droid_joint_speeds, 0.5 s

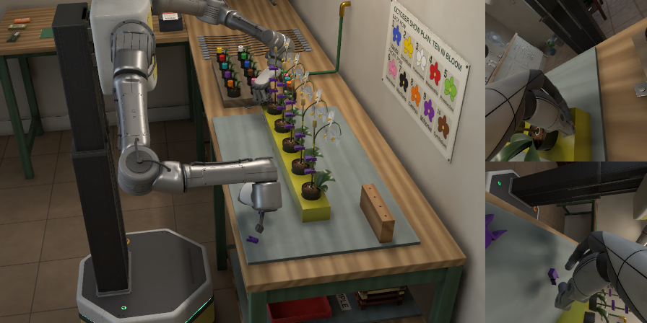R joints -8 62 -2 98 117 -83 -151, 407 -440 41, 50 50 -71, -70 71 0, 13, tips 16 30 122, 18 72 124, 7 47 80, -11 43 71. L joints 51 48 -62 99 105 -78 -101, 527 148 64, 11 -17 -98, 87 50 1, 0, tips 19 -46 120, 20 -55 121, 7 -49 67, -11 -47 60. Torso joints 813. Base. Camera 133 -1901 1163, 12 83 -54, 99 -16 -2

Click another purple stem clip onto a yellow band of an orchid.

[0.07, -0.07, -0.08, -0.13, -0.06, -0.07, -0.12, 0.87, 0.000, 0.000, 0.000, 0.000, 0.000, 0.000, 0.000, 0.000, 0.000, 0.000, 0.000, 0.000, 0.00, 0.00, 0.00, 0.00, 0.00, 0.00, 0.00, 1.00, 0.000, 0.000, 0.000, 0.000, 0.000, 0.000, 0.000, 0.000, 0.000, 0.000, 0.000, 0.000, 0.000, 0.000, 0.000, 0.000]
